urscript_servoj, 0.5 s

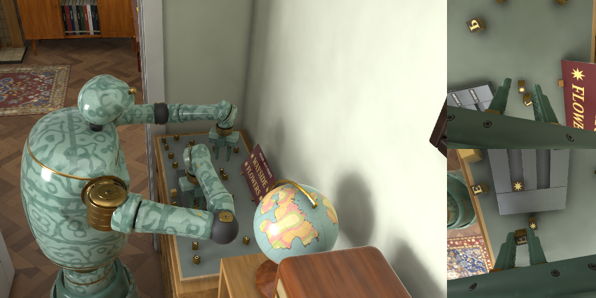R joints 90 26 -83 120 -137 120 -38, 387 -69 919, -1 -1 -100, 100 0 -1, 19. L joints 78 26 -57 82 119 -138 -26, 572 175 918, -1 -2 -100, 83 -56 0, 35. Torso joints 267. Base. Camera 58 -1117 1941, 30 76 -58, 94 -33 5
servoj([1.5747, 0.4612, -1.4483, 2.1020, -2.3974, 2.0964, -0.6615]) # right
rq_move(211) # right
servoj([1.3605, 0.4588, -0.9906, 1.4241, 2.0797, -2.4062, -0.4528]) # left
rq_move(174) # left
set_torso([0.267])
set_base([0.000, 0.000, 0.0000])

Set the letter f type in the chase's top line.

servoj([1.5506, 0.1580, -1.4456, 1.8183, -2.4681, 2.1152, -0.5167]) # right
rq_move(239) # right
servoj([1.4817, 0.2731, -0.7612, 0.6668, 1.6207, -2.2147, -1.4310]) # left
set_torso([0.269])
set_base([0.000, 0.000, 0.0002])
